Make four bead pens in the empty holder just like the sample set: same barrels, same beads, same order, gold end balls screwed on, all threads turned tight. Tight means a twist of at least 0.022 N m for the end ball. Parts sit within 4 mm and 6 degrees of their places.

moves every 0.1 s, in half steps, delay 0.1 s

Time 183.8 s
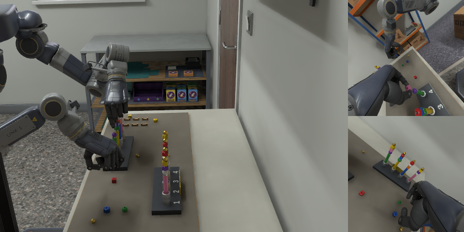C523 R444647489500600500600500501015t517526606i517568608m507544574r490540566l479539559e354628457 L442637549500600500500500600002t515465625i516440626m507455564r490459558l478459552e415629632

L496520501
L498510502
hold
L497500504
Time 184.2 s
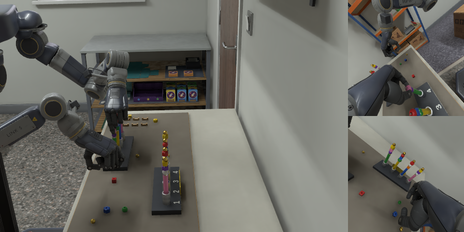C523 R444647489500600500600500501015t517526606i517568608m507544574r490540566l479539559e354628457 L441641549500600500500500600002t515465625i516440626m507455564r490459558l478459552e414631632

hold
hold
Lt501494498i501506498r500499500
Lt500498499i500502499
Lt500501500i500499500r500501500
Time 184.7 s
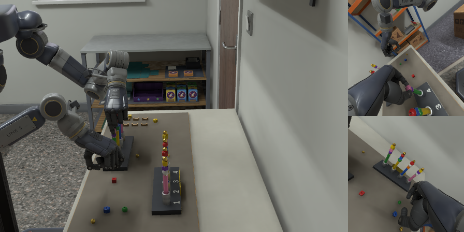C523 R444647489500600500600500501015t517526606i517568608m507544574r490540566l479539559e354628457 L441641549500600500500500600003t515465624i516440625m507455564r490458558l478459552e413631632

Lt500502500i500498500r500501500
Lt500503500i500497500
Lt500504500i499496500
Lt500508500i499493500m500501503r500500503l500501502
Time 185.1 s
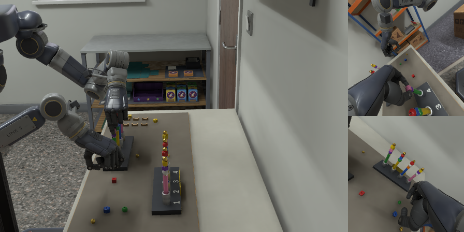C523 R444647489500600500600500501015t517526606i517568608m507544574r490540566l479539559e354628457 L441641549500600500500500600007t515468624i515437625m507455564r490459558l478459552e413631632

Lm500502504r500500504l501503503
Lm500502505l501502505
Li500499500m499500507r500500502
Lr500500502l500500503
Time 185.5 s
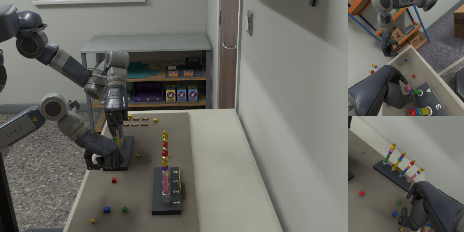C523 R444647489500600500600500501015t517526606i517568608m507544574r490540566l479539559e354628457 L441641549500600500500500600015t515475624i515431626m507458570r490459562l479461557e413631632

Lr500500502l500500503
L498496502r500500502l500500502
L498486502m500500501r500500502
L500474502r500500502
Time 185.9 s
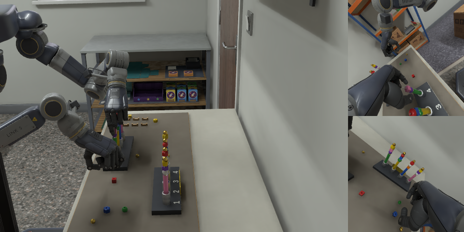C523 R444647490500600500600500501015t517526606i517568608m507544574r490540566l479539559e354628457 L441640549500600500500500600016t515475624i515431626m506457573r490459564l478461559e414630632

L503458507500498500500
L508446512500494500500
L521452526498490500500
L537468543498484500500
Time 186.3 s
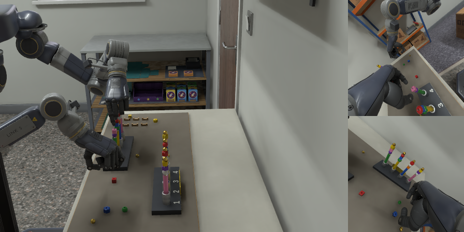C523 R444647489500600500600500501015t517526606i517568608m507544574r490540566l479539559e354628457 L444630551501600499496501600016t515475624i515431626m506457574r490459566l478461559e418626632

L551492563498476500500
L559512576498472500500
L557526584498472500500
L555530588498472500500e467518545
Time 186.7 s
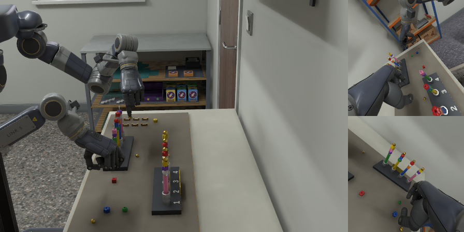C523 R444647490500600500600500501015t517526606i517568608m507544574r490540566l479539559e354628457 L457632567501600498476502597016t515475624i515431626m506457574r490459566l479461559e414628640

L550532589498470498500
L544532592500470498500
L537532594500472498500
L533532596500472498500
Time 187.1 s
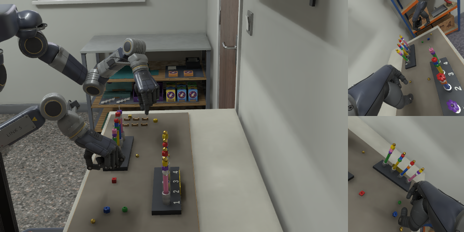C523 R444647490500600500600500501015t517526606i517568608m507544574r490540566l479539559e354628457 L467639587502600497455503589016t515475624i515431626m506457574r490459566l479461559e405633648

L526534599500472500500
L522534600500472500500
L516536599502472500500e461518523
L508536599502472500500e461516523
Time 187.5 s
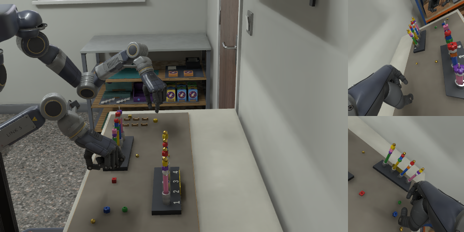C523 R444647490500600500600500501015t517526606i517568608m507544574r490540566l479539559e354628457 L473647609502600498437503577016t515475624i515431626m506457574r490459566l479461559e396638653

L502538600502472502500
L498538599502474502500
L491542592502476502500
L488546583502478502500
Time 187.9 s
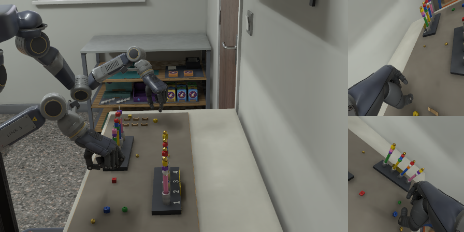C523 R444647490500600500600500501015t517526606i517568608m507544574r490540566l479539559e354628457 L473656631501600499422501563016t515475624i515431626m506457574r490459566l479461559e387642656

L490546565502482500500
L492542545502486500500
L494534523
L497524507502498500500
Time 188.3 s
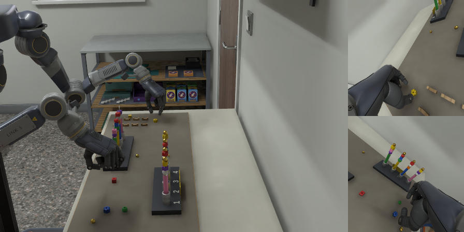C523 R444647490500600500600500501015t517526606i517568608m507544574r490540566l479539559e354628457 L471666641500600499416500555016t515475624i515431626m506457574r490459566l479461559e381645654

L498512502
hold
hold
L498504500
L498512500500502500500
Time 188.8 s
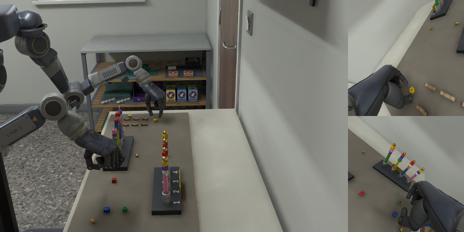C523 R444647490500600500600500501015t517526606i517568608m507544574r490540566l479539559e354628457 L471667641500600500416500554016t515475624i515431626m506457574r490459566l479461559e380646654

L498520500
L496524499500502500500
L496520499
L498512502
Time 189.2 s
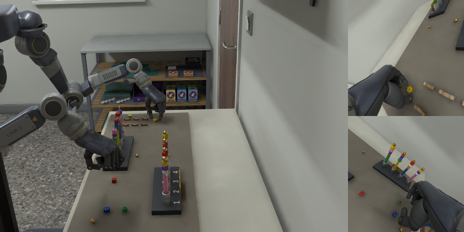C523 R444647490500600500600500501015t517526606i517568608m507544574r490540566l479539559e354628457 L471672641500600500417500556016t515475624i515431626m506457574r490459566l479461559e379647652

hold
hold
L498500500
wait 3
Li500501500
L498502498
hold
hold
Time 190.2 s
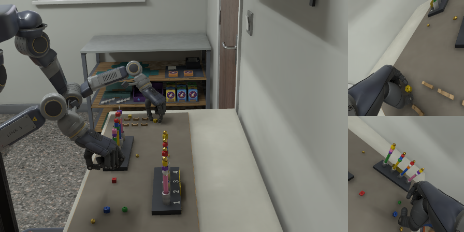C523 R444647490500600500600500501015t517526606i517568608m507544574r490540566l479539559e354628457 L471673641500600500417500555016t515475624i515432625m506457574r490459566l479461559e379647652

Lt500495500i500505500
hold
Lt500495500i500506500
L498502502t500495500i501507500
Lt500496500i501508499
